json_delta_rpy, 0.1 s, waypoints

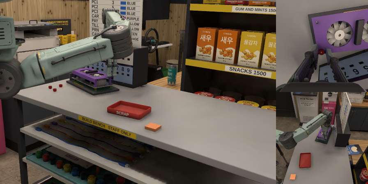R 762 147 90, 0 0 -100, 26 97 0, 22. Base. Camera -123 -876 400, 69 66 -29, 70 -72 4

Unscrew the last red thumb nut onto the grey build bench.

{"arm": {"position": {"x": -0.3, "y": -0.4, "z": 0.1}, "rotation": {"roll": 0.0, "pitch": 0.0, "yaw": -30.0}}, "base": {"forward": -0.5, "left": -0.5, "turn_left": 0.0}}
